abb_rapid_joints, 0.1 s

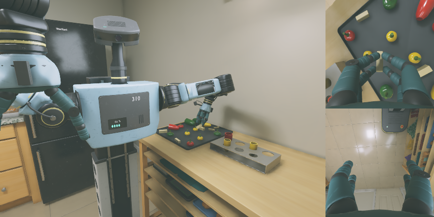R joints -12 134 39 106 -43 95 128, 382 -249 1219, 0 0 -100, 0 100 0, 112, tips 19 -66 131, 19 66 131, -19 66 131, -19 -66 131. L joints 115 62 85 87 56 84 3, -79 588 964, -5 -38 -92, -84 51 -17, 2, tips 19 11 129, 19 -7 129, -19 -14 131, -19 14 131. Torso joints 712. Base. Camera 717 -216 1330, -82 52 -23, 54 84 -1
T_ROB_R: MoveAbsJ [-11.6,133.6,38.7,106.4,-43.0,94.9,128.4], vmax, fine, tool0;
T_ROB_R: g_MoveTo 111.7;
T_ROB_R: Set_thumb [18.6,-65.8,131.2];
T_ROB_R: Set_index [18.6,65.7,131.2];
T_ROB_R: Set_middle [-18.6,65.7,131.2];
T_ROB_R: Set_ring [-18.6,-65.7,131.2];
T_ROB_L: MoveAbsJ [115.0,61.7,84.9,87.1,56.3,84.2,3.4], vmax, fine, tool0;
T_ROB_L: g_MoveTo 1.7;
T_ROB_L: Set_thumb [18.6,11.1,129.5];
T_ROB_L: Set_index [18.6,-6.8,128.5];
T_ROB_L: Set_middle [-18.6,-14.5,130.9];
T_ROB_L: Set_ring [-18.6,14.2,130.8];
Set_torso [711.5];
Set_base [0.0,0.0,0.0];

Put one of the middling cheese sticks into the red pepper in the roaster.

T_ROB_L: MoveAbsJ [121.3,50.7,80.2,101.2,68.2,81.9,-9.9], vmax, fine, tool0;
T_ROB_L: g_MoveTo 1.3;
T_ROB_L: Set_thumb [18.6,11.0,129.5];
T_ROB_L: Set_index [18.6,-6.5,128.4];
T_ROB_L: Set_middle [-18.6,-7.7,128.8];
T_ROB_L: Set_ring [-18.6,7.0,128.3];
Set_base [-0.1,0.0,0.0];
